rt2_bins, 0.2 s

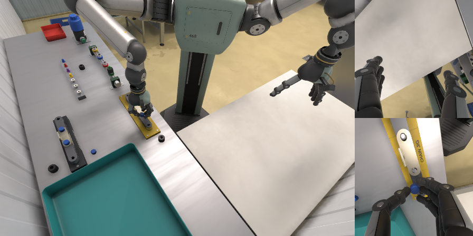R 471 -255 94, 0 -1 -100, -46 89 -1, 17, tips 0 -16 144, 23 13 145, 0 19 147, -23 11 145. L 477 336 316, 0 0 -100, 0 -100 0, 126, tips 0 76 145, 23 -74 147, 0 -74 147, -23 -74 147. Base. Camera 984 -79 765, -60 -1 -80, -9 99 6

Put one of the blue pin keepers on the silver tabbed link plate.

0 109 120 124 128 129 158 250 128 128 128 128 128 128 128 128 128 128 128 128 128 128 128 128 128 128 0 128 128 128 128 128 128 128 128 128 128 128 128 128 128 128
